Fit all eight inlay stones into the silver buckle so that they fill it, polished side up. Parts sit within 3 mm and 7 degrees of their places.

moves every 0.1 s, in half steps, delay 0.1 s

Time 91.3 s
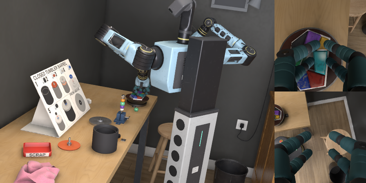C517 R592598828451585520538500593029t519477631i519522631m481523631r481477631e672589776 L527663779506585553599500488005t519513630i519492629m481482632r481518631e468574718

hold
Lr500491497
Lt500503501i500496501m500505498r500494498
Lt500508501i500488502m500498499r500501499
Lt500511501i500484502m500494499r500506499
Lt500509501i500486502m500494500r500507500
Lm500495500r500506500
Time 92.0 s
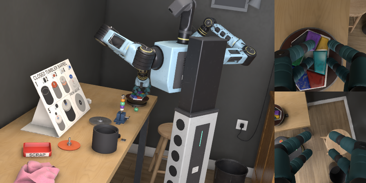C517 R592598828451585520538500593029t519477631i519522631m481523631r481477631e672589776 L527663779506585553599500488024t519522631i519481631m481479631r481521631e468574718

Lr500503500
Lm500499500
Li500499500
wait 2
L500494497
L500486497
L500474497
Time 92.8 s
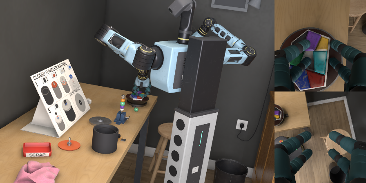C517 R592598828451585520538500593029t519477631i519522631m481523631r481477631e672589776 L527663779506585553599500488033t519525631i519475631m481475631r481525631e468574718

L496466496
L480458494500494500500
L458456487500488500500e485462463
L422462477500476500500e470466441
L388472470500464500500e459476423
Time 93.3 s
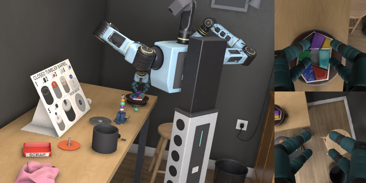C517 R592599828451585520538500593029t519477631i519522631m481523631r481477631e672589776 L523656778504585553600500492033t519525631i519475631m481475631r481525631e467569714

L363484463500456500500e451486409
L347494458500452500500e449502400
L340500457500450500500e441536386
L338508454499448501500e443554382
L336514452499446501500e451572382
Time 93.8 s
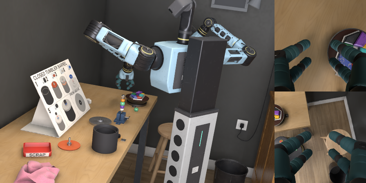C517 R592598828451585520538500593029t519477631i519522631m481523631r481477631e672589777 L495653772490585552598499521033t519525631i519475631m481475631r481525631e457568696

L335520451499446501500e467564397
L336526452500446503500e477558404
L339532452500448503500e486552417
L353540456500452503500e493546439
L374544461499456501500
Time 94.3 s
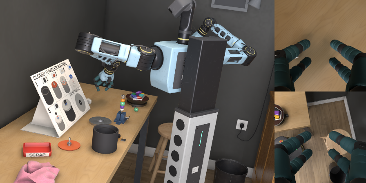C517 R592598828451585520538500593029t519477631i519522631m481523631r481477631e672589776 L463657763472585545585499553033t519525631i519475631m481475631r481525631e450580675

L406546469499466501500
L440542479499478501500
L467530487
L486516494500494503500
hold
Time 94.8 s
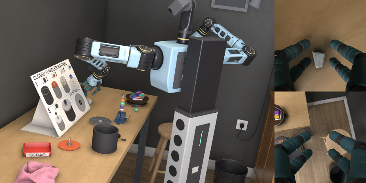C517 R592598828451585520538500593029t519477631i519522631m481523631r481477631e672589776 L448665758464585539574500568033t519525631i519475631m481475631r481525631e450585670

hold
L499500499
hold
L499502499
L499510499
L499520499
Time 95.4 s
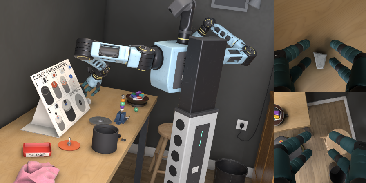C517 R592598828451585520538500593029t519477631i519522631m481523631r481477631e672589776 L447666758463585539573500569033t519525631i519475631m481475631r481525631e450586670

L500526500
L501528499
L501524499
L500520497
L500514497
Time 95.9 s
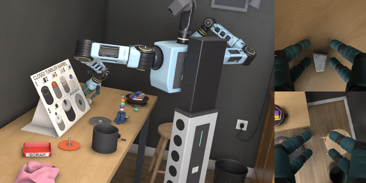C517 R592598828451585520538500593029t519477631i519522631m481523631r481477631e672589776 L447671758463585539573500569033t519525631i519475631m481475631r481525631e450588672

L500510497
hold
hold
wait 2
L501500499t500495500i500506500m500510500r500490500
L503500500
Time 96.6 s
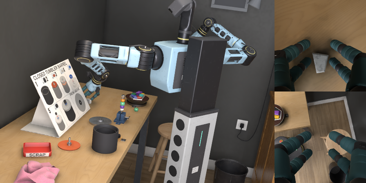C517 R592598828451585520538500593029t519477631i519522631m481523631r481477631e672589776 L447673758463585539573500569033t519525631i519475631m481475631r481525631e450589673

Lt500495500m500505500r500493500
Lt500495500i500506500r500501500
Lt500495500i500505500r500501500
Lt500498499i500503499m500506498r500495499
Lt500498498i500505497m500510497r500491497
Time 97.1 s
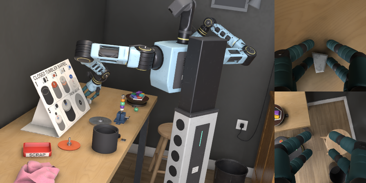C517 R592598828451585520538500593029t519477631i519522631m481523631r481477631e672589776 L448673758463585539573500569018t519517631i519483631m481480632r481520631e450589673

Li500504498
Lt500497499i500505498m500510497r500490497
hold
Li500502500
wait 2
L500494497
L501486499
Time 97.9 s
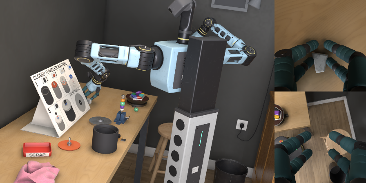C517 R592598828451585520538500593029t519477631i519522631m481523631r481477631e672589776 L448673758463585539573500569008t519513629i519489629m481481631r481518631e450589673

L506472500501492499500
L515456502501480499500
L537442507501456499500e504476548
L562436514500432500500e509478590
L588438522500412500500e520482631
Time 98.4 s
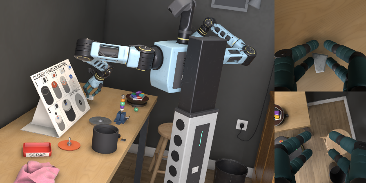C517 R592598828451585520538500593029t519477631i519522631m481523631r481477631e672588776 L451666759459585534563499578008t519513629i519489629m481481631r481518631e450587674

L608444526499400501500
L621452528499394501500
L628458526499390501500
L633466527500390500500e582506653
Re500494497 L636470527500390500500e599484646
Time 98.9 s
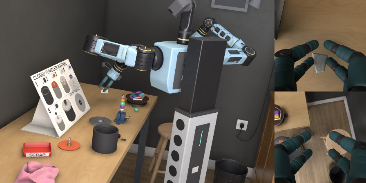C517 R592598828451585520538500593029t519477631i519522631m481523631r481477631e672589777 L471656764447585500499499600007t519513629i519490629m481481631r481518631e456585701

L639474527499390499500e615466636
L638476528499390501500e621458617
L639482530500390500500e621472598
L639486530500390500500e613490578
L630494529501396499500
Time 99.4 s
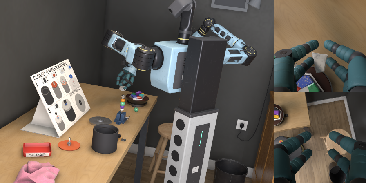C517 R592599828451585520538500593029t519477631i519522631m481523631r481477631e672588776 L498652769461585464432500573007t519513629i519490629m481481631r481518631e477581727

L618502527501408499500
L591512522501428499500
L565520514501450499500
L538518506501470499500
L520512501
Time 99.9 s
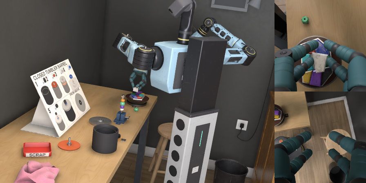C517 R592598828451585520538500593029t519477631i519522631m481523631r481477631e672588776 L518654774484585449404499529007t519513629i519490629m481481631r481518631e492585736

hold
hold
L500500497500500500500
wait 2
L499502499
L499506499
